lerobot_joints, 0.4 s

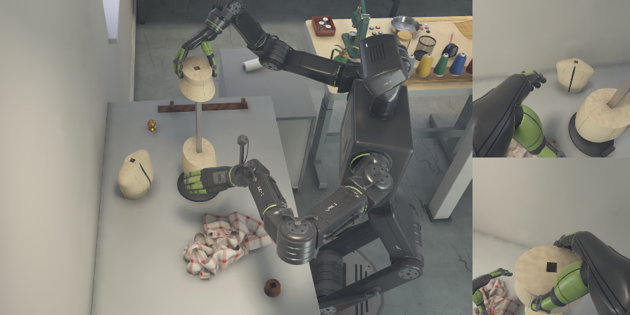R joints 91 12 -29 68 67 -97 39, 573 -35 514, -15 52 -84, 96 28 0, 84, tips 15 -4 125, 20 95 125, 4 96 125, -12 98 122, -28 93 108. L joints 107 54 -116 125 39 -49 128, 504 126 245, 22 -58 -79, -94 -34 -1, 96, tips 15 28 114, 21 -122 114, 4 -122 116, -13 -122 112, -28 -117 92. Torso joints 458. Base. Camera 328 1161 1509, 6 -66 -75, -99 -14 4
{"right_j1.pos": 90.7, "right_j2.pos": 12.3, "right_j3.pos": -28.7, "right_j4.pos": 68.1, "right_j5.pos": 66.6, "right_j6.pos": -97.4, "right_j7.pos": 39.1, "right_grip.pos": 88, "right_thumb_x.pos": 15.0, "right_thumb_y.pos": -3.8, "right_thumb_z.pos": 124.8, "right_index_x.pos": 20.3, "right_index_y.pos": 94.8, "right_index_z.pos": 124.7, "right_middle_x.pos": 4.2, "right_middle_y.pos": 96.3, "right_middle_z.pos": 125.3, "right_ring_x.pos": -12.2, "right_ring_y.pos": 97.7, "right_ring_z.pos": 122.0, "right_little_x.pos": -27.9, "right_little_y.pos": 92.7, "right_little_z.pos": 107.8, "left_j1.pos": 107.4, "left_j2.pos": 54.5, "left_j3.pos": -116.2, "left_j4.pos": 125.2, "left_j5.pos": 39.3, "left_j6.pos": -48.8, "left_j7.pos": 127.8, "left_grip.pos": 100, "left_thumb_x.pos": 15.1, "left_thumb_y.pos": 28.0, "left_thumb_z.pos": 113.7, "left_index_x.pos": 21.2, "left_index_y.pos": -121.6, "left_index_z.pos": 114.2, "left_middle_x.pos": 3.6, "left_middle_y.pos": -121.6, "left_middle_z.pos": 115.7, "left_ring_x.pos": -12.8, "left_ring_y.pos": -122.3, "left_ring_z.pos": 111.6, "left_little_x.pos": -28.4, "left_little_y.pos": -116.9, "left_little_z.pos": 92.5, "t1.pos": 458.1, "forward.pos": 0.0, "left.pos": 0.0, "turn_left.pos": 0.0}

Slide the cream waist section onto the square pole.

{"right_j1.pos": 90.2, "right_j2.pos": 14.0, "right_j3.pos": -33.7, "right_j4.pos": 71.3, "right_j5.pos": 70.1, "right_j6.pos": -94.2, "right_j7.pos": 42.5, "right_grip.pos": 75, "right_thumb_x.pos": 15.0, "right_thumb_y.pos": 17.3, "right_thumb_z.pos": 127.8, "right_index_x.pos": 20.4, "right_index_y.pos": 82.0, "right_index_z.pos": 126.3, "right_middle_x.pos": 4.3, "right_middle_y.pos": 88.2, "right_middle_z.pos": 125.2, "right_ring_x.pos": -12.4, "right_ring_y.pos": 93.5, "right_ring_z.pos": 122.3, "right_little_x.pos": -28.0, "right_little_y.pos": 92.6, "right_little_z.pos": 107.9, "left_j1.pos": 107.5, "left_j2.pos": 54.5, "left_j3.pos": -116.2, "left_j4.pos": 125.2, "left_j5.pos": 39.5, "left_j6.pos": -48.8, "left_j7.pos": 127.7, "left_grip.pos": 100, "left_thumb_x.pos": 15.1, "left_thumb_y.pos": 28.1, "left_thumb_z.pos": 113.6, "left_index_x.pos": 21.1, "left_index_y.pos": -121.6, "left_index_z.pos": 114.2, "left_middle_x.pos": 3.6, "left_middle_y.pos": -121.7, "left_middle_z.pos": 115.7, "left_ring_x.pos": -12.8, "left_ring_y.pos": -122.3, "left_ring_z.pos": 111.6, "left_little_x.pos": -28.8, "left_little_y.pos": -118.7, "left_little_z.pos": 91.5, "t1.pos": 457.2, "forward.pos": -0.1, "left.pos": -0.1, "turn_left.pos": 0.0}
